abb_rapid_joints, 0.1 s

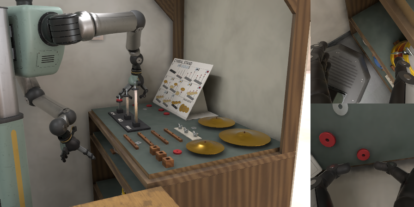R joints 99 12 -126 70 -53 19 8, 641 -87 863, 5 10 -99, -82 58 2, 41, tips 0 -30 129, 23 103 129, 0 28 131, -23 102 129. L joints 16 -4 -96 82 -68 -106 -85, 208 -81 650, 53 15 -83, 37 -93 6, 126, tips 0 76 145, 23 -74 147, 0 -74 147, -23 -74 147. Torso joints 743. Base. Camera -664 -1207 1254, 78 58 -24, 60 -80 -1
T_ROB_R: MoveAbsJ [98.6,11.8,-125.9,70.2,-52.9,18.9,8.3], vmax, fine, tool0;
T_ROB_R: g_MoveTo 41.0;
T_ROB_R: Set_thumb [0.0,-30.3,129.0];
T_ROB_R: Set_index [23.0,102.7,129.0];
T_ROB_R: Set_middle [0.0,28.4,131.2];
T_ROB_R: Set_ring [-23.0,102.4,129.4];
T_ROB_L: MoveAbsJ [16.3,-3.7,-95.9,81.8,-67.7,-106.2,-84.5], vmax, fine, tool0;
T_ROB_L: g_MoveTo 126.1;
T_ROB_L: Set_thumb [0.0,75.7,144.9];
T_ROB_L: Set_index [23.0,-74.0,146.6];
T_ROB_L: Set_middle [0.0,-74.0,146.6];
T_ROB_L: Set_ring [-23.0,-74.0,146.6];
Set_torso [743.0];
Set_base [0.0,0.0,0.0];

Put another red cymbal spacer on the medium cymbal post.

T_ROB_R: MoveAbsJ [97.6,11.4,-126.0,69.4,-52.5,18.5,8.2], vmax, fine, tool0;
T_ROB_R: Set_thumb [0.0,-30.6,129.0];
T_ROB_R: Set_middle [0.0,28.1,131.2];
T_ROB_R: Set_ring [-23.0,102.3,129.5];
Set_base [-0.1,0.0,0.0];
